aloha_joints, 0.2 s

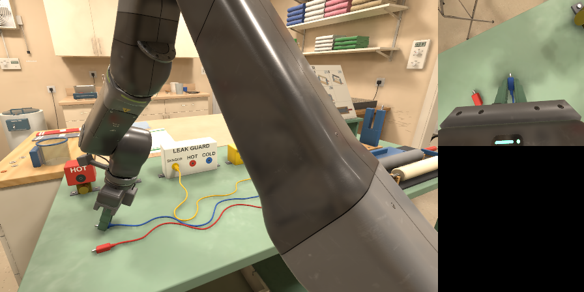R joints -40 47 80 27 37 -62, 507 384 896, 6 41 -91, 99 -12 1, 13. Torso joints 471. Camera -8 189 1260, 93 -17 -33, -18 -98 0
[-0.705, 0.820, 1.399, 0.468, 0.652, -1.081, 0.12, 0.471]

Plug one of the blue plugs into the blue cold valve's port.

[-0.705, 0.811, 1.399, 0.461, 0.658, -1.067, 0.00, 0.471]
